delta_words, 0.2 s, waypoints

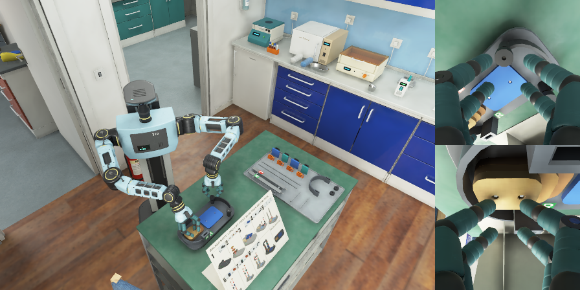R -126 1235 743, 44 81 -40, 67 0 74, 24, tips 19 -20 131, 19 21 131, -19 20 131, -19 -20 131. L -31 1188 945, 0 100 0, 100 0 5, 32, tips 19 24 131, 19 -24 131, -19 -24 131, -19 24 131. Base. Camera 1314, 0 67 74, 100 1 0

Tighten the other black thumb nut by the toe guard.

R down 5 tipaway 0 open 3t501498500i500501501m500500500r500500500 L left 5 down 13 away 3 tipaway 1 ccw 12 open 1t500500500i500500500m500500500r500500500 B500500500
